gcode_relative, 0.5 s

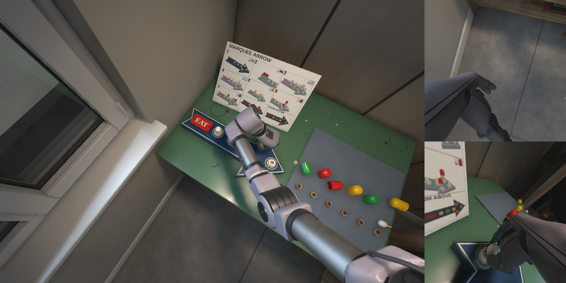R 465 -331 895, 1 0 -100, -49 -87 0, 17, tips 15 31 124, 22 64 125, 5 63 125, -12 42 56, -28 40 52. L -167 257 660, -79 -9 -61, -61 -3 79, 96, tips 15 12 123, 26 -105 124, 5 -106 125, -16 -106 122, -40 -102 103. Base. Camera 214 -15 1733, 35 -10 -93, -27 -96 0

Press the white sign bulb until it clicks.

T1 G91 G1 X-1.0 Y0.0 Z0.4 A-0.1 B-0.1 C-39.3 S19.3
T1 M100 (thumb) -1.9 -16.2 5.0
T1 M100 (index) 1.0 9.7 2.7
T1 M100 (middle) 0.0 9.2 3.1
T1 M100 (ring) -0.2 -0.5 0.2
T1 M100 (little) -0.3 0.4 -0.4
